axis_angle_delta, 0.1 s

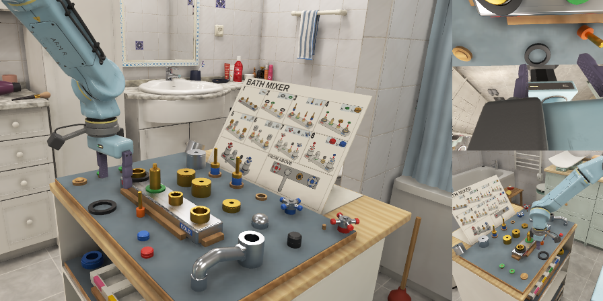R 476 158 891, 0 0 -100, 18 -98 0, 72. Base. Camera 188 -541 1179, 64 70 -30, 75 -66 4

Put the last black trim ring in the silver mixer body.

position: -2.1 0.8 -1.7; rotation: 0.06 1.00 0.04 0.2; gripper: 7.1
base: 0.0 0.0 0.0
